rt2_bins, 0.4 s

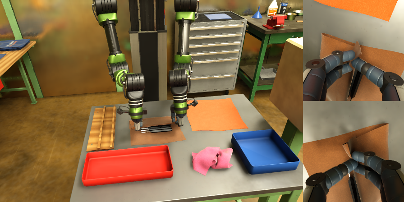R 575 -32 892, -31 -1 -95, -95 -4 31, 0, tips 0 -2 141, 12 6 145, -12 6 145. L 546 150 893, -30 -8 -95, 92 24 -31, 0, tips 0 5 142, 12 -6 144, -12 -6 145. Base. Camera 1395 76 1560, -84 -4 -54, -3 100 -4

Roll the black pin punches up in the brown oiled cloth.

0 139 129 125 127 138 128 255 128 128 128 128 128 128 128 128 128 139 129 125 125 137 128 255 128 128 128 128 128 128 128 128 128 128 128 128
